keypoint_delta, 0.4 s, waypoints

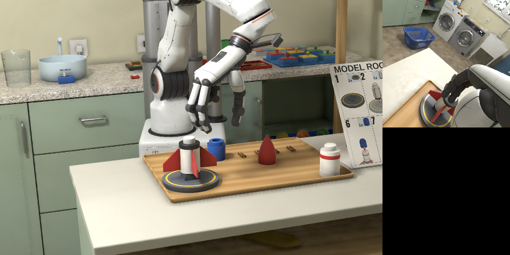R 61 437 1560, 2 100 -3, -89 1 -45, 66, tips 21 23 176, 34 110 178, 9 110 178, -14 57 89, -31 56 81. Base. Camera 602, -1 28 96, 100 3 0

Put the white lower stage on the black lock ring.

R660522510494501510501501498t500500500i500500500m500500500r500500504l500500503 B500500500
